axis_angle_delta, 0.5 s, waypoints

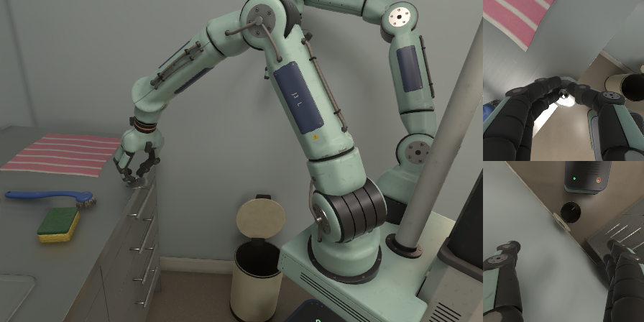R 599 -231 1206, 0 0 -100, 0 100 0, 152, tips 0 -92 177, 15 90 178, -15 90 178. L 655 390 945, 33 6 -94, -7 -99 -9, 10, tips 0 18 176, 15 -13 176, -15 -18 178. Camera -139 784 1442, 60 -66 -46, -71 -70 9

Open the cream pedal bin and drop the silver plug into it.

right position: 0.0 0.0 0.0
left position: 0.6 0.6 2.2; gripper: 0.0; thumb: 0.0 -0.5 -0.2; index: 0.0 0.1 0.0; middle: 0.0 0.6 -0.2
